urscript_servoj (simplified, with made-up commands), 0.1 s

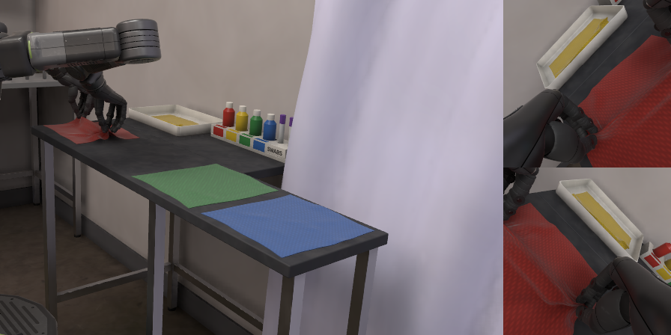R joints 111 36 -111 132 50 -72 95, 419 -73 35, 0 0 -100, 98 21 0, 0, tips 15 36 124, 21 49 125, 5 50 125, -13 47 122, -27 49 109. L joints 82 47 -80 134 45 -85 73, 425 116 36, 0 0 -100, -98 21 0, 0, tips 15 -41 123, 22 -54 126, 4 -55 124, -13 -48 122, -28 -49 109. Torso joints 193. Base. Camera -402 -1633 445, 64 71 -28, 76 -65 7
right: servoj([1.9378, 0.6302, -1.9374, 2.3118, 0.8655, -1.2583, 1.6507])
right: rq_move(255)
right: set_thumb([0.015, 0.036, 0.124])
right: set_index([0.021, 0.049, 0.125])
right: set_middle([0.005, 0.050, 0.125])
right: set_ring([-0.013, 0.047, 0.122])
right: set_little([-0.027, 0.049, 0.109])
left: servoj([1.4257, 0.8246, -1.3879, 2.3437, 0.7826, -1.4910, 1.2714])
left: rq_move(255)
left: set_thumb([0.015, -0.041, 0.123])
left: set_index([0.022, -0.054, 0.126])
left: set_middle([0.004, -0.055, 0.124])
left: set_ring([-0.013, -0.048, 0.122])
left: set_little([-0.028, -0.049, 0.109])
set_torso([0.193])
set_base([0.000, 0.000, 0.0000])

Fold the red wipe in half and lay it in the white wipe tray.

right: servoj([1.9493, 0.6343, -1.9278, 2.3140, 0.8842, -1.2606, 1.6416])
right: set_thumb([0.017, 0.051, 0.119])
right: set_index([0.020, 0.041, 0.122])
right: set_middle([0.005, 0.047, 0.124])
right: set_ring([-0.013, 0.048, 0.122])
left: servoj([1.4353, 0.8242, -1.3785, 2.3438, 0.7999, -1.4988, 1.2668])
left: set_thumb([0.016, -0.053, 0.119])
left: set_index([0.020, -0.041, 0.122])
left: set_middle([0.004, -0.053, 0.123])
left: set_little([-0.028, -0.050, 0.109])
set_base([0.000, 0.000, -0.0002])
